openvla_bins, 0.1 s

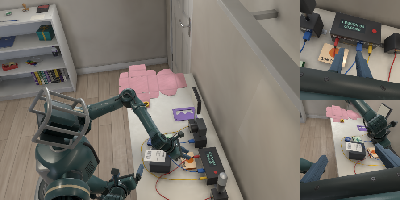R -90 307 1210, 21 -34 92, 89 -32 -32, 110. L 193 282 1440, 72 41 55, 15 69 -71, 27. Base. Camera 1342, -7 -73 -68

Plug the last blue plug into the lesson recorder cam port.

128 128 128 128 128 128 255 119 115 138 128 128 126 41 128 128 128
